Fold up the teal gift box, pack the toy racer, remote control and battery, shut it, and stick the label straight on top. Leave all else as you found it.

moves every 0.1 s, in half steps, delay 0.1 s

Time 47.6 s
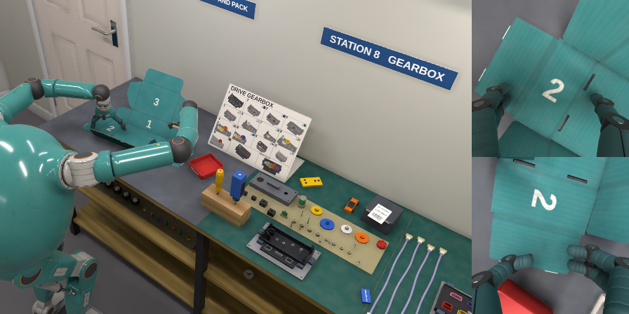C540 R463810633488599506518497598045t500468629i512530631m488531630e464749559 L370812663497597525600502505126t500572645i512429647m488429646e298760655

R503520584503504503500
R468512556 Lt500486504m500526506
R442500523e493492515
R445490481499500496500
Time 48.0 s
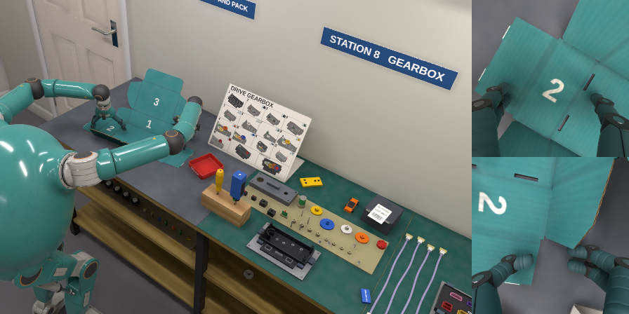C540 R463813646486599507521496598045t500468629i512530631m488531630e458752570 L370812663497597525600502505126t500572646i512429647m488429646e298760655

R461486451497496494500
R484488452499478493500
R496490467503456492500
R502492484504442490500i500499499
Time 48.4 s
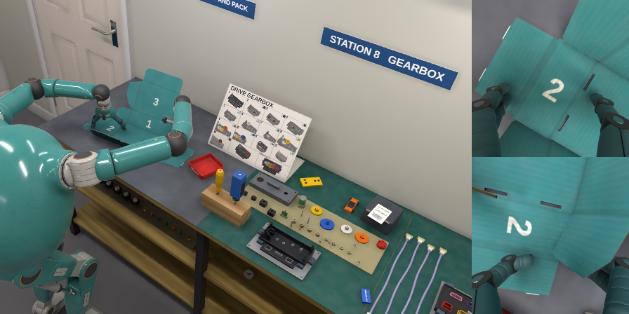C540 R454810638491599505510496599046t500468629i512531631m488531630e463748561 L370812663496597525600502505125t500572646i512429647m488429647e298760655

R504494493506436489500
R500494500503434489500i500499499
R496494504502434487500e497490506
R490492510502434487500 Lt500487504
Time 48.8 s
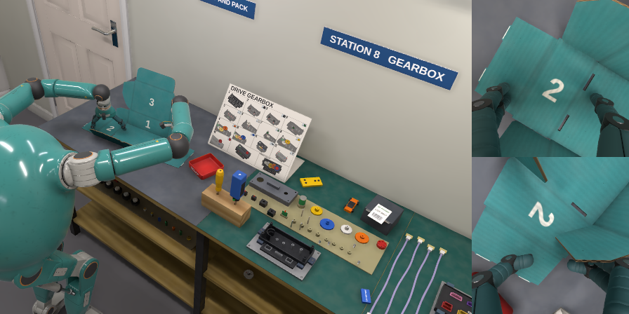C540 R454808636496600506464493593045t500468629i512530630m488531630e463747560 L370812663497597525600502505125t500572646i512429647m488429647e298760655

R491494511502434487500
R490494513502432487500
R484496512502436487500
R467496518504450490500
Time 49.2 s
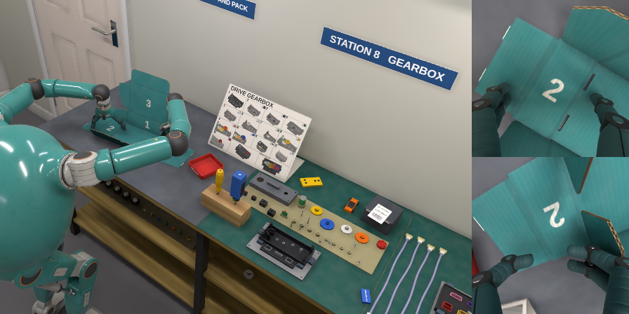C540 R453806638502600507428496569045t500468629i512530630m488531630e463746561 L370811663496597525600502505125t500572646i512429647m488429647e298760655

R447500526507468490500e490496518
R439506534509482492500e484496527
R443512541509488495500m500500501
R454522550506492497500
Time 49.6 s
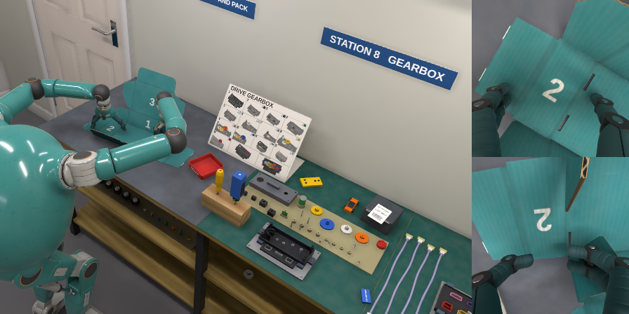C540 R443806643507599513412500547045t500468629i512530630m488530630e460746565 L370811663496597525600503505125t500572646i512429647m488430647e298760655

R468530553 Lt500487503
R482524539
R497508514m500501500 Lt500488503
R519488476
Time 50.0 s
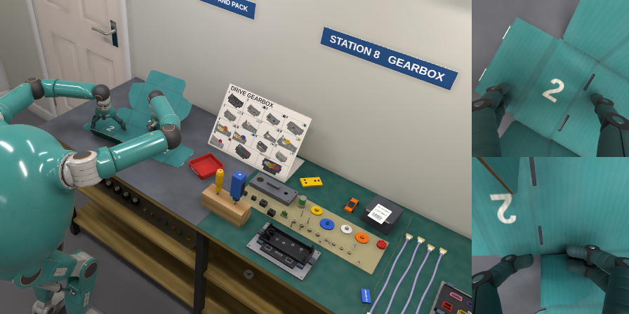C540 R436810652507599515410500544045t500468629i512530630m488530631e455749573 L370812663496597525600503505126t500572645i512429647m488430647e298760655

R538474447
R558480442499504501500
R572490453494506503500e529486450
R580500468491508505500e519492465
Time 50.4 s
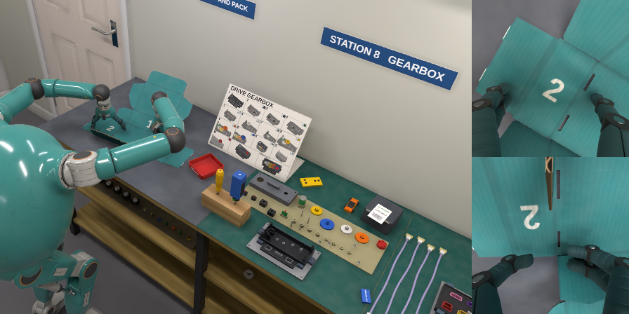C540 R444806642507599515411500545045t500468629i512530630m488531631e462746562 L370812663496597525600503505126t500573645i512429647m488430647e298760655

R580504476491512508500e513496473
R548502484493530521500 Lm500525506
R516496493494550537500
R493492498496560545500 Lm500525505
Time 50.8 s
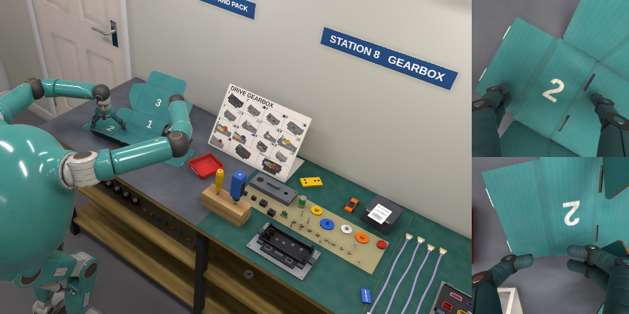C540 R457806637497600509420492560045t500468629i512530630m488531631e464746558 L370811663496597525600503505126t500572645i512429647m488429647e298760655

R484492498496562548500
R482494498496562548500
R482500498495562549500e512510472
R483504500488558551500e507516479
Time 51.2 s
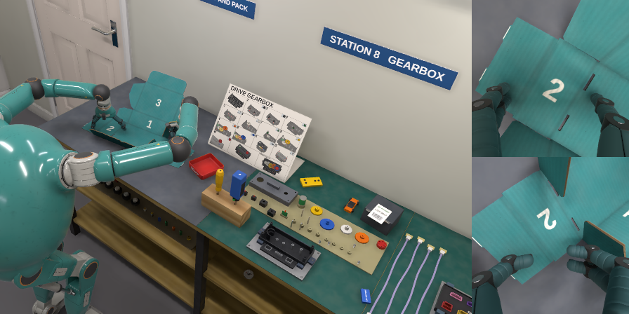C540 R452804636468594515461473588045t500468629i512530630m488531631e466749553 L370811663496597525600503505126t500573645i512429647m488430647e298760655

R484508501481554552500e503526492 Lm500524505
R483516503476550553500e501534499 Lt500487504m500524504
R483518503476552556500e504534493
R484520501476552556500
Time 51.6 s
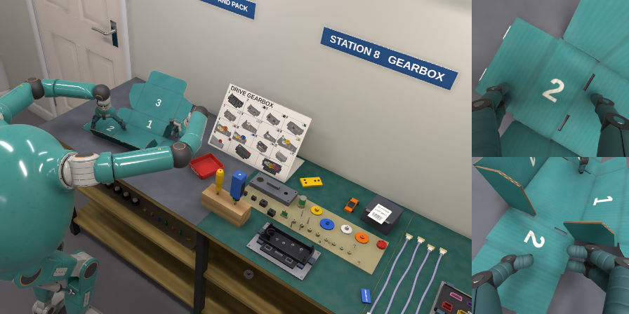C540 R448805636445581520504478597045t500468629i512530630m488531631e467754552 L370811663496597525600503505126t500573645i512429647m488430647e298760655

R487516501479548551500
R490512501487528532500
R496506501494510511500
Lm500524505
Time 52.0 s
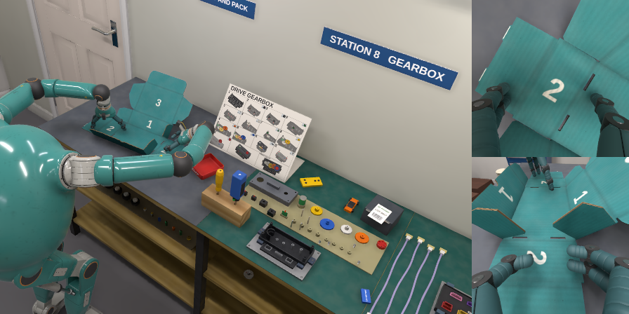C540 R445807636427561531539500592045t500468629i512530630m488531631e468760548 L370812663496597525600503505126t500572646i512429647m488430647e298760655

R501502501500500500500
hold
Ri500501501 Lm500523505
Rt500491505i500510506m500509505
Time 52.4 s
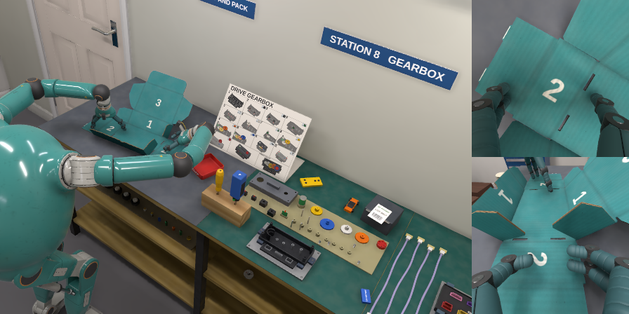C540 R445807636427561531539500592045t500468629i512530630m488531631e468760548 L370812663496597525600503505126t500572646i512429647m488430647e298760655

Rt500469509i500533511m500533511
Rt500447503i500557504m500557504
Rt500443493i500558493m500558493
Rt500459487i500537489
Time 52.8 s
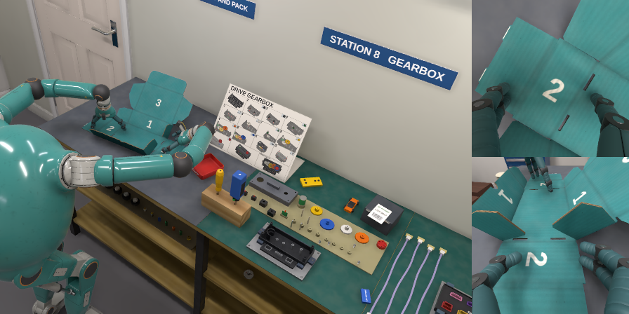C540 R445807636427562531539500592106t500439639i512562642m488562642e468760548 L370812663496597525600503505126t500572646i512429647m488429647e298760655

Ri500517491m500517491
Ri500507495m500507495
hold
R497504506t500499499
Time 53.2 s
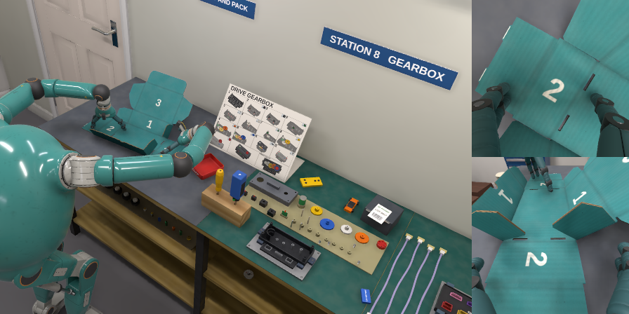C540 R445807636427562531539500592126t500399626i512600630m488600630e468760548 L370812663496597525600503505126t500572646i512429647m488430647e298760655

R480512514500496500500 Lt500488504
R460520522500490500500
R453520520500484500500 Lt500488503
R456514512500482500500
